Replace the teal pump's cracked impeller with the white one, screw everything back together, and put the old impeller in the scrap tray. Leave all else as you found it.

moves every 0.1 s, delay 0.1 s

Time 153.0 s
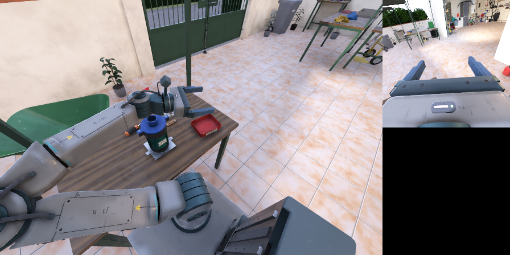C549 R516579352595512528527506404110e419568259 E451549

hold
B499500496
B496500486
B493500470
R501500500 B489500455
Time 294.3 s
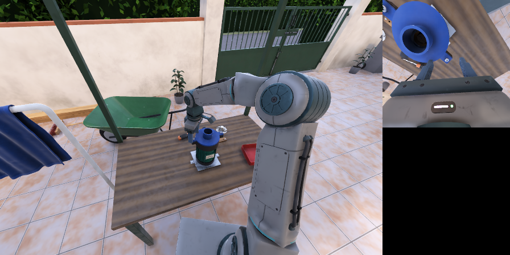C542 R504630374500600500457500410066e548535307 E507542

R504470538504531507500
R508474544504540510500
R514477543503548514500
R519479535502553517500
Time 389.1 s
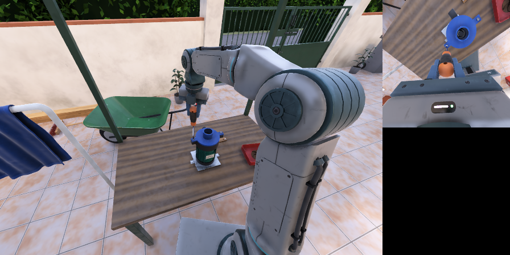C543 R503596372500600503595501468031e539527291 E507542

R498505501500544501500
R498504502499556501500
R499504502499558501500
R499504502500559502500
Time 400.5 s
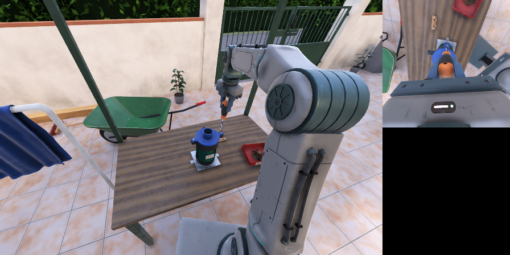C542 R540595385502600503545501411031e546529296 E507542

R500503503500564502500
R500503503500564502500
R500503502500564501500
R501503502500564501500
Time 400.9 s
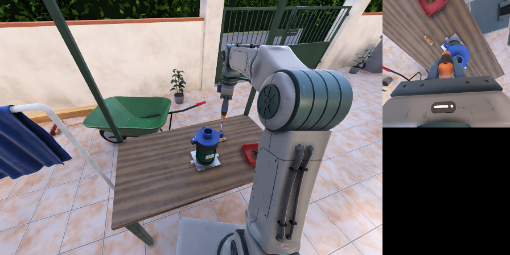C542 R540595386503600500458501409031e543530298 E507542

R501503502500564502500
R502503501500564502500
R501503501500564502500
R501503500500564501500
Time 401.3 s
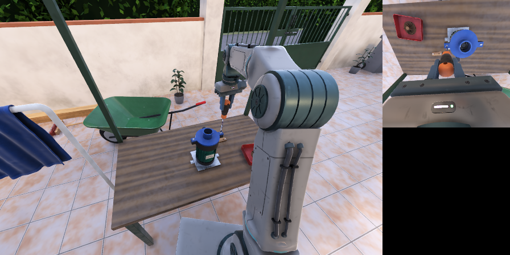C542 R541595386502600498403501476031e541530300 E507542

R501503500500564501500e491501501
R501503500500564502500
R501503499500564502500
R501503499500563501500
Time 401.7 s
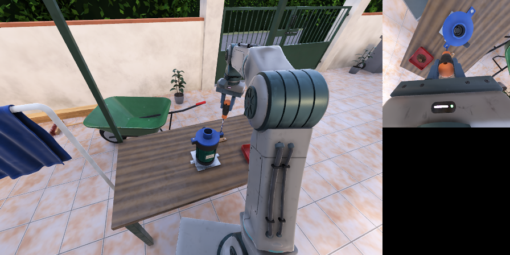C542 R542595386499600497421501561031e538531300 E507542

R500503499500564501500
R500503498500564501500
R499503498500564501500
R499502498500564501500
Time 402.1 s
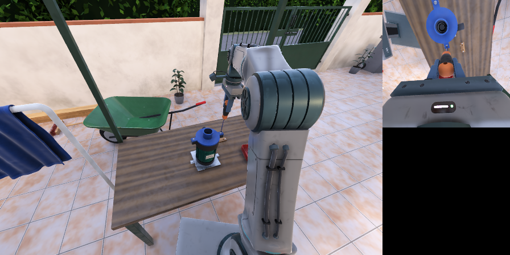C542 R542595385497600499498501600031e536530299 E507542

R498502499500564501500
R499501499500559501500
R499496499500533501500
R500490500500502500500
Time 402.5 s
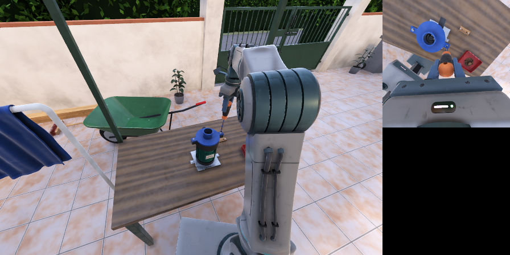C542 R542595384497600501573501569031e533530297 E507542

R501489501500470500500
R501493502500450500500
R501498502500440499500
R501499502500439499500
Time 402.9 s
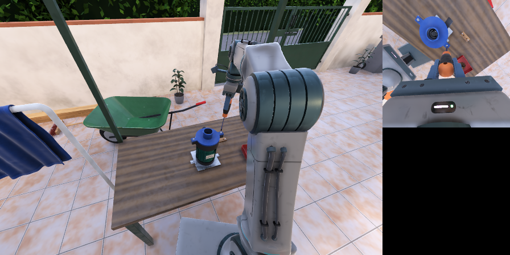C543 R542592385497600500534501594031e534530297 E507542

R500499501500438499500
R500500502500438499500
R499500502500438499500
R499500502500439499500
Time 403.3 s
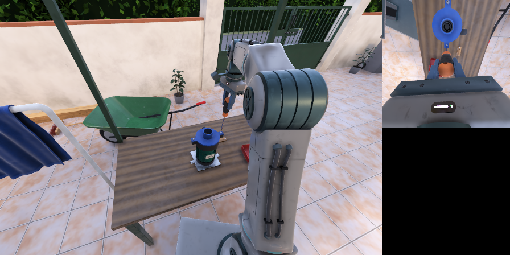C543 R542592386498600498449501586031e537530299 E507542

R499500501500439500500
R499500501500438500500
R498500501500438499500
R497500500500438499500
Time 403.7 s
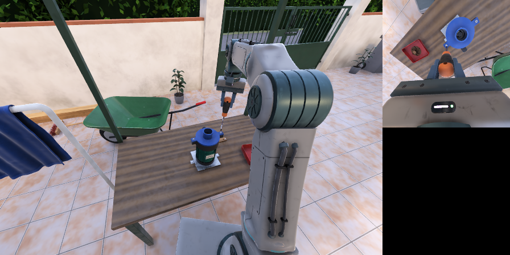C543 R541592386500600497401500516031e539531300 E507542

R498499499500439499500
R499499499501439499500
R498500499501438499500
R498500498500438499500
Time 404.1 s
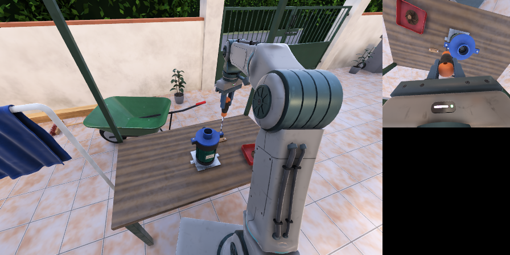C543 R541592386502600499424501435031e541530299 E507542

R499499498500438499500
R500499498500438499500
R500500498500438499500
R500500498500439499500
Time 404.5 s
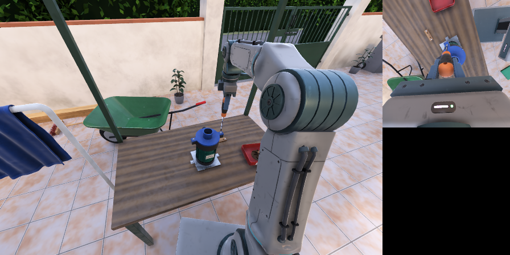C543 R540592385503600501502501400031e544529297 E507542

R501500498500439499500e503498495
R501499498500442499500
R500499499500462500500
R500500499500485500500
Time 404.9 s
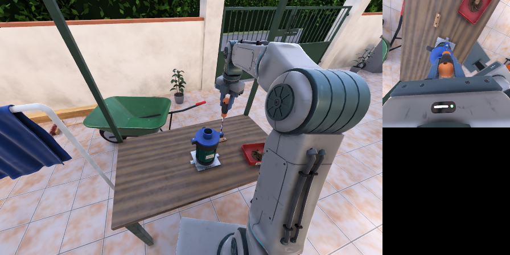C543 R540592385501600503575501434031e546529295 E507542

hold
hold
R500503500500500500500
R501506500
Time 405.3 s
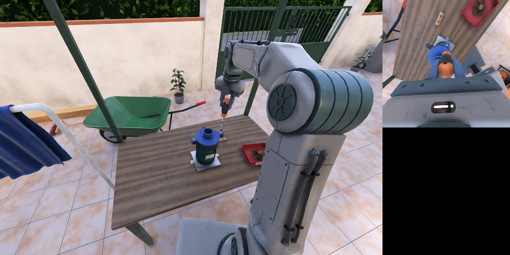C543 R540592384501600503578501438031e546528295 E507542

R501509500
R500509501500504500500
R500507501500524501500
R499503501500547501500
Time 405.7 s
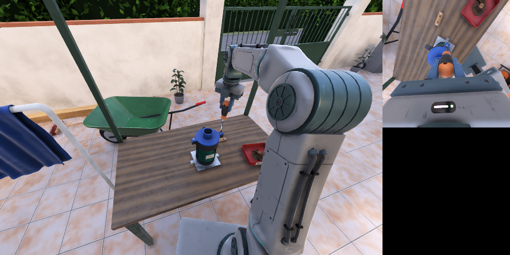C542 R541595385501600503570501429031e546529295 E507542

R499503502499561501500
R499503503499564501500
R500503502500564502500
R500503502500564502500
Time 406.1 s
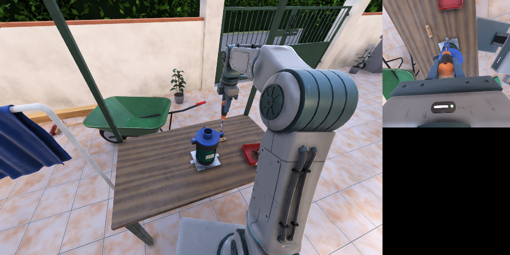C542 R540595385503600501502501400031e544529297 E507542

R500503502500564502500
R500503502500564501500
R501503502500563502500
R502503502500564502500
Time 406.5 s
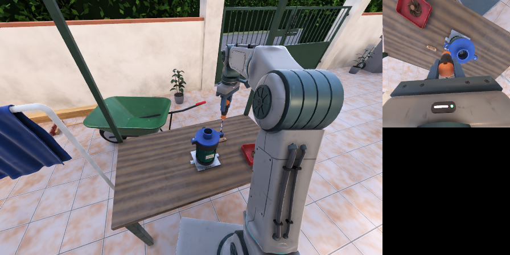C542 R541595386503600499423502436031e541530299 E507542

R502503501500564502500
R501503501500564501500
R501503500500564501500
R502503500500564501500
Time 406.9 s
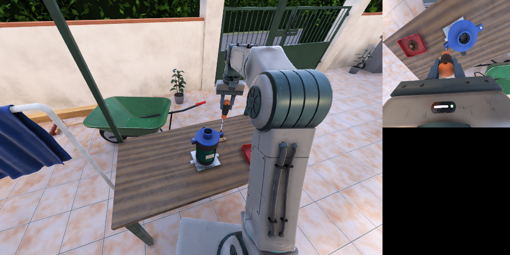C542 R542595386501600497402501520031e539531300 E507542

R502503499501564501500
R501503499501564501500
R501503499500564501500
R500503499500564501500
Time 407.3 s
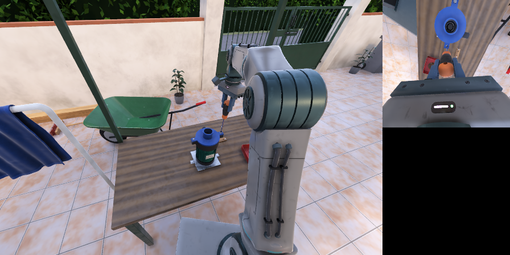C542 R542596386498600498455501589031e537530299 E507542

R500503499501564501500
R500503498501564501500
R499503499500564501500e489499496
R499501499500559501500
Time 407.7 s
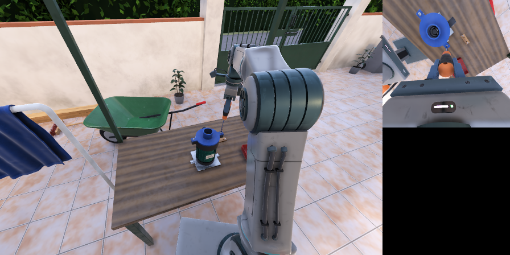C542 R542596385497600500541501591031e534530298 E507542

R499496500500533500500
R500490500500501500500
R502489501500470500500
R502493501500450499500
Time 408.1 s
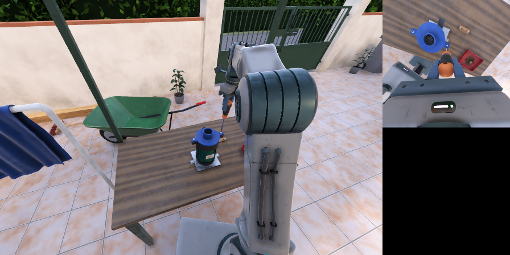C542 R542593385497600501561501579031e532530297 E507542

R501498502500441499500
R500499502500439499500
R500500502500438499500
R500500502500438499500
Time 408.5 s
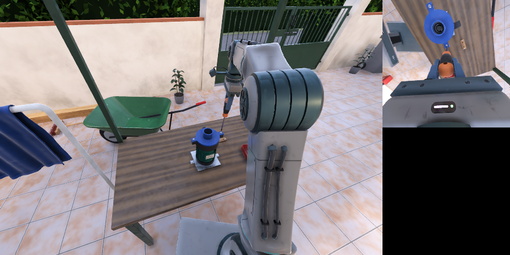C543 R542592385498600499491501600031e535530298 E507542

R500499502500438499500
R499499502500439499500
R498500501500438499500
R498500501500438499500
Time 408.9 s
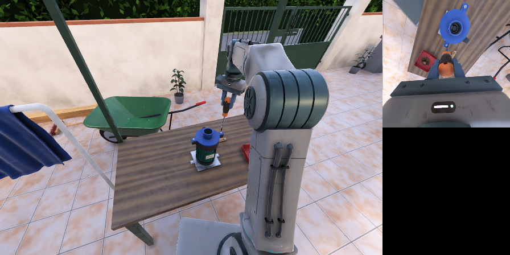C543 R542592386499600498418501557031e537530299 E507542

R498500501500438499500
R498500500500439499500
R498500499500439499500
R498499499500438499500
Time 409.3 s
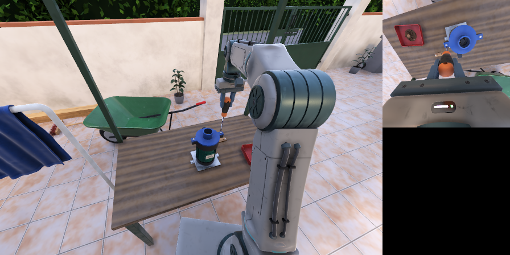C543 R541592386501600498404501473031e540530299 E507542

R498499499500438499500
R499500498500438499500
R499500498500438499500
R500499498500438499500
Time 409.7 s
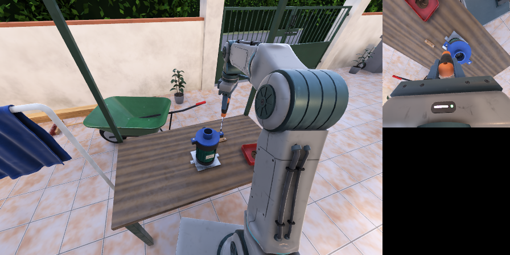C543 R540592386502600500459501409031e542530298 E507542

R500500498500439499500
R500500497500439499500
R501500498500438499500
R501499498500442499500
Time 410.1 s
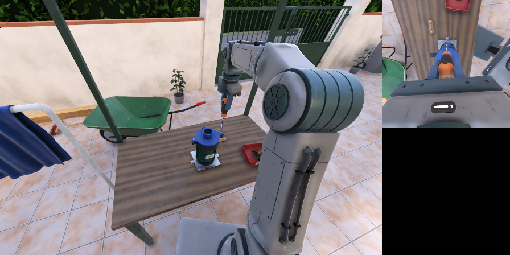C543 R540592385502600502544501410031e545529296 E507542

R501500499500463500500
R500499499500485500500
hold
R500500500
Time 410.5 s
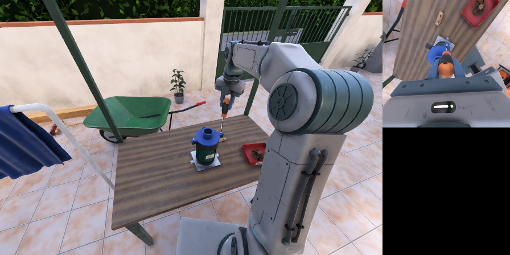C543 R540592384501600502578501438031e547529295 E507542

hold
R500503500501500500500
R500506500
R500509500
R500510500500504500500
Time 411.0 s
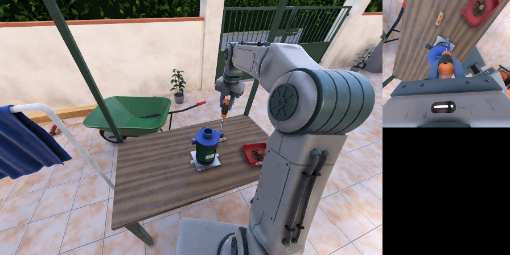C543 R540594384501600503578501438031e547528295 E507542

R500507501500525500500
R499503501500548501500
R499503503500560501500
R499503503500563501500
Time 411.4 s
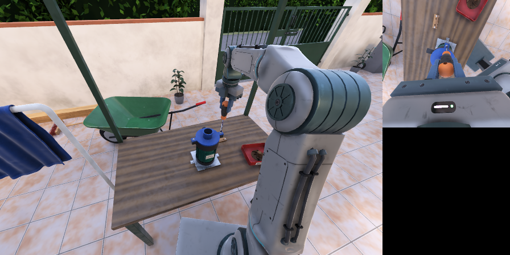C542 R540596385502600503554501416031e546529296 E507542

R500503502500564502500
R500503502500564502500
R501503502500564502500
R500503502500564501500e490503506
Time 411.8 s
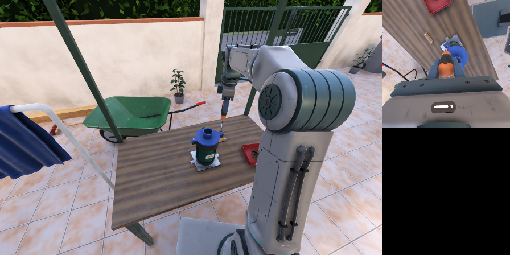C542 R540596386503600501469502405031e543529297 E507542

R501503502500564501500
R501503502500564501500
R502503501500564502500
R502503500500564502500
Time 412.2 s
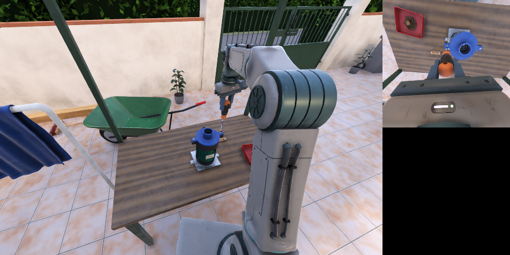C542 R541596386503600498406502465031e540530300 E507542

R501503500500564501500
R501503500500564501500
R501503499500563501500
R501503499500563501500
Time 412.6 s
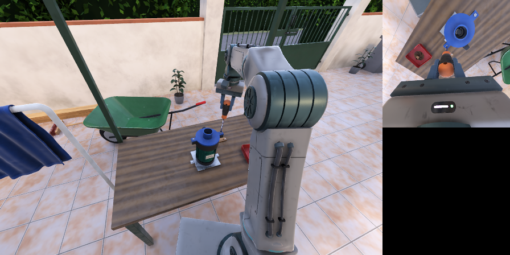C542 R542596386500600497414501552031e538531300 E507542

R500503499500564501500
R500503498500564501500
R500503498501564501500
R499502498500564501500
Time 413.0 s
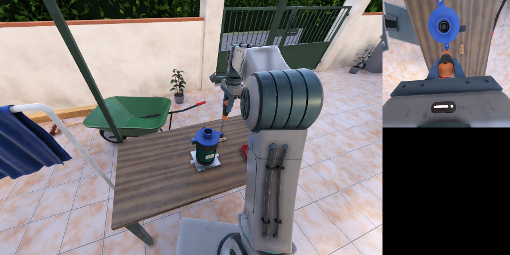C542 R542596385497600498486501599031e535530299 E507542

R499502499500564501500
R498501499500559501500
R499496499
R500490500500502500500
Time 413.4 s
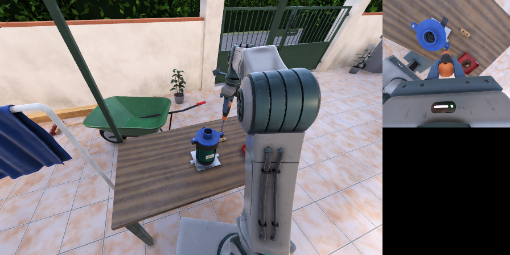C542 R542596384497600501567501574031e532530297 E507542

R501489501500470500500
R501493502500450500500
R501498502500440499500
R501499502500438499500
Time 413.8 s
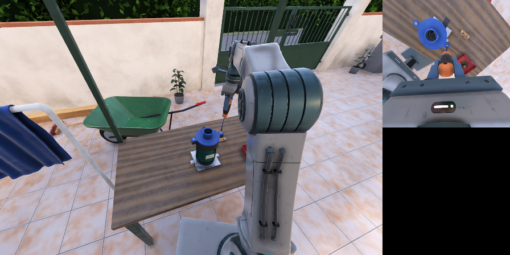C542 R542593385497600501544501590031e534530297 E507542

R500499502500438499500
R500500502500439499500
R499500502500439499500
R499500501500438499500e502501503
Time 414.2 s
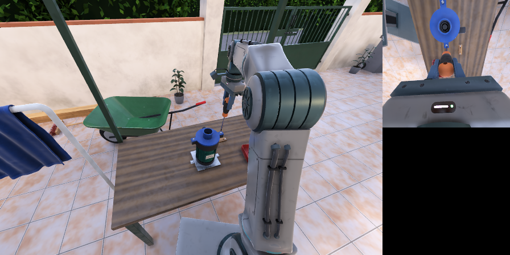C543 R542592386498600498459501591031e536530299 E507542

R499500501500438499500
R497500501500438499500
R498500501500438499500
R499499500500439499500
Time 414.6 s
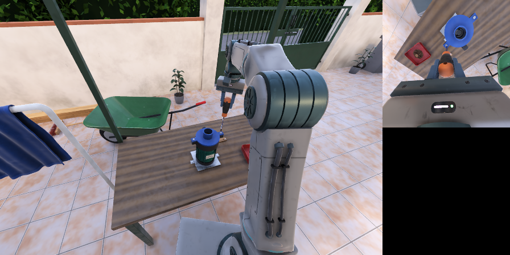C543 R541593386500600497404501527031e538531300 E507542

R499499500500439499500
R498499499500438499500
R498500499500438499500
R498500498500438499500
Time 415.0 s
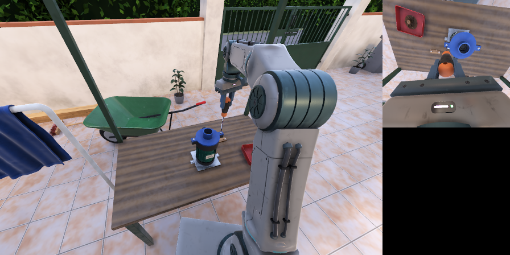C543 R541592386503600498424501435031e541530299 E507542

R499500498500438499500
R499499498501438499500
R500500498500439499500
R500500497500439499500
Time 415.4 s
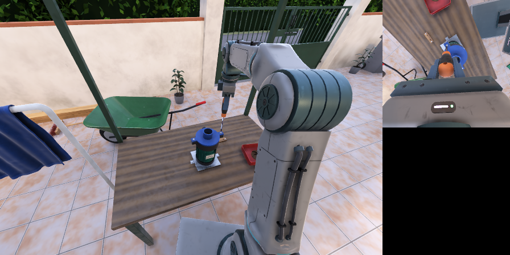C543 R540592385503600501491501400031e543529297 E507542

R501500498500438499500
R501499498500442499500
R501499499500463500500
R500500500500485500500
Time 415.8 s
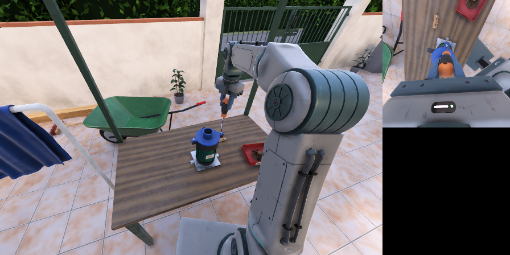C542 R540592385502600503569501428031e546529295 E507542

hold
hold
R500503499500500500500
R500506499
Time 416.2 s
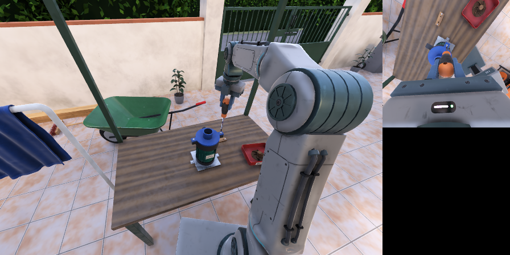C543 R540593385501600503578501438031e546529295 E507542

R500509499
R500509500500504500500
R500506501500525500500
R499503502500547501500
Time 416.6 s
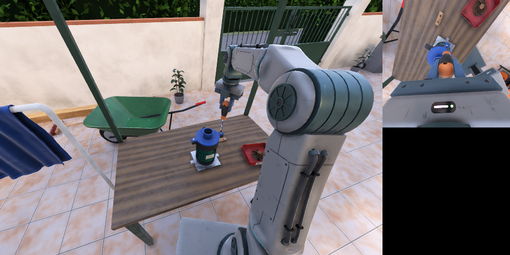C543 R541596384501600503577501436031e546528295 E507542

R499502503499560501500
R499502503500564502500
R500502502500564502500
R500502502500564502500
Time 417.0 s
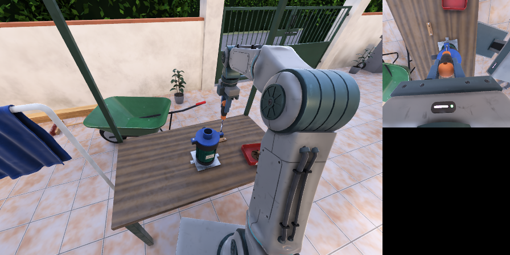C543 R540596385503600501513501401031e544529297 E507542

R501502503500564502500
R501502503500564501500
R501502502500564501500
R502502502500564502500
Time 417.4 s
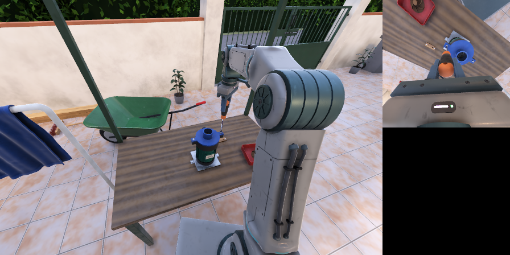C542 R541596386503600499431501428031e541530299 E507542

R502502501500564502500
R502502500501564501500e491501501
R502502500501564501500
R502502500500564501500
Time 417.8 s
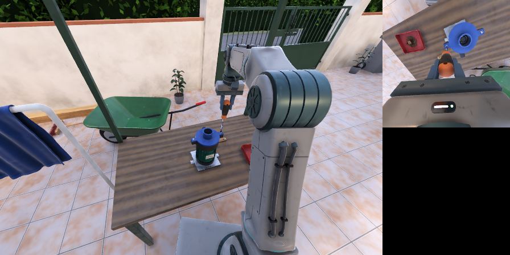C542 R541596386501600497400501509031e538531300 E507542

R502502499500564502500
R501502499501564501500
R500502498501564501500
R500502499500564501500
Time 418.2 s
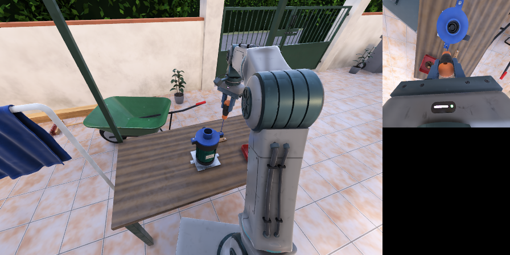C542 R542596386498600498445501584031e536531300 E507542

R500502499500564501500
R500502498501564501500
R499502498501564501500
R499501499500559501500
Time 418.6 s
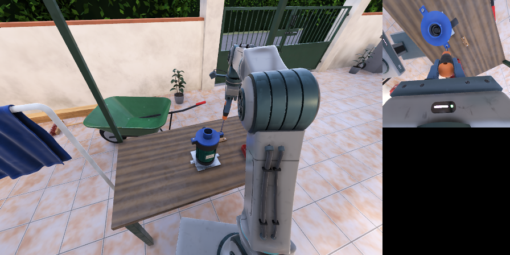C542 R542596385497600500531501595031e533530298 E507542

R499496500
R500490500500502500500
R501488500501470500500
R502491501501450499500
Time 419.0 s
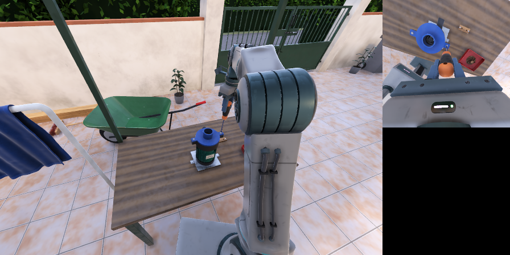C543 R542594384497600501567501574031e533529296 E507542

R502497503500441499500
R501499503499439499500
R501500502500438499500
R500500502500438499500
